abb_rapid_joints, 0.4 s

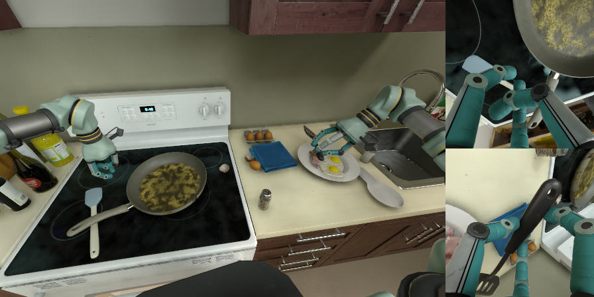R joints 64 74 -52 69 -104 116 89, 468 -494 240, 14 58 -80, 62 58 53, 44, tips 0 -8 145, 33 24 147, -32 24 148. L joints 99 30 -110 68 -105 94 -91, 615 243 189, 0 0 -100, -13 -99 0, 21, tips 0 -29 102, 12 -7 147, -12 -7 147. Torso joints 465. Base. Head -15 40. Camera 109 -25 651, 74 -20 -65, -27 -96 0
T_ROB_R: MoveAbsJ [64.3,73.7,-52.1,68.9,-103.5,115.5,89.3], vmax, fine, tool0;
T_ROB_R: g_MoveTo 43.7;
T_ROB_R: Set_thumb [0.0,-8.2,145.3];
T_ROB_R: Set_index [33.1,24.4,146.9];
T_ROB_R: Set_middle [-32.5,23.8,147.5];
T_ROB_L: MoveAbsJ [99.3,30.3,-110.3,67.7,-104.8,94.1,-90.9], vmax, fine, tool0;
T_ROB_L: g_MoveTo 21.4;
T_ROB_L: Set_thumb [0.0,-28.7,102.5];
T_ROB_L: Set_index [11.9,-7.1,146.9];
T_ROB_L: Set_middle [-11.6,-7.1,146.7];
Set_torso [465.4];
Set_base [0.0,0.0,0.0];
Set_head [-15.5,40.0];

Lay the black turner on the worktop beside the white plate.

T_ROB_R: MoveAbsJ [77.7,70.0,-64.3,76.9,-122.8,125.6,63.6], vmax, fine, tool0;
T_ROB_R: g_MoveTo 28.7;
T_ROB_R: Set_thumb [0.0,14.5,130.9];
T_ROB_R: Set_index [32.1,7.8,144.9];
T_ROB_R: Set_middle [-30.3,6.5,145.1];
T_ROB_L: MoveAbsJ [99.4,30.4,-110.2,67.8,-104.8,94.0,-90.8], vmax, fine, tool0;
T_ROB_L: g_MoveTo 20.7;
T_ROB_L: Set_thumb [0.0,-27.6,100.8];
T_ROB_L: Set_index [11.8,-6.9,146.9];
T_ROB_L: Set_middle [-11.7,-7.1,146.7];
Set_base [0.0,-0.1,0.0];
Set_head [-15.5,39.9];
